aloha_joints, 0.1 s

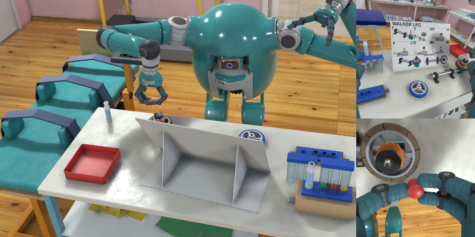R joints 112 78 -66 107 -78 104 -30, 479 -262 144, -1 -10 -99, -7 -99 10, 8, tips 0 -16 130, 12 10 131, -12 9 131. L joints 22 71 84 141 -69 81 -59, 316 306 374, 84 -51 -19, -50 -86 11, 126, tips 0 75 145, 12 -74 147, -12 -74 147. Torso joints 394. Base. Camera 1863 209 1128, -78 -21 -59, -20 98 -8
[0.388, 1.231, 1.471, 2.463, -1.207, 1.420, -1.038, 1.00, 0.000, 0.075, 0.145, 0.012, -0.074, 0.147, -0.012, -0.074, 0.147, 1.951, 1.364, -1.148, 1.876, -1.363, 1.809, -0.520, 0.07, 0.000, -0.016, 0.130, 0.012, 0.010, 0.131, -0.012, 0.009, 0.131, 0.394, 0.000, 0.000, 0.000]

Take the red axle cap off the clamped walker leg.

[0.388, 1.231, 1.471, 2.463, -1.207, 1.420, -1.037, 1.00, 0.000, 0.075, 0.145, 0.012, -0.074, 0.147, -0.012, -0.074, 0.147, 1.899, 1.515, -1.120, 1.984, -1.337, 1.786, -0.565, 0.00, 0.000, -0.002, 0.121, 0.012, -0.003, 0.123, -0.012, -0.003, 0.123, 0.394, 0.000, 0.000, 0.000]
